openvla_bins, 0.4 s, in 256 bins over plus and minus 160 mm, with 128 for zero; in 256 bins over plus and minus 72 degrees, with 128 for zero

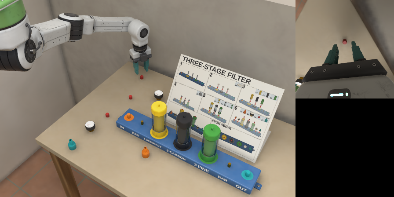R -32 -144 1559, 3 74 67, 90 -31 30, 42. Base. Camera 1002, -3 -74 -68

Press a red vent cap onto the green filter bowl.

128 131 132 128 128 128 115 128 128 128
